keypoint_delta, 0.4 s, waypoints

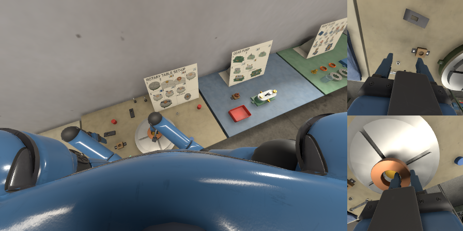R -93 778 239, 1 100 0, 100 -1 5, 29. L -486 762 153, 0 100 0, 92 0 38, 65. Base. Camera 899, 0 91 42, 100 0 0

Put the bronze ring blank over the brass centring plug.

R505512501518498502460501499 L500500500 B500500500
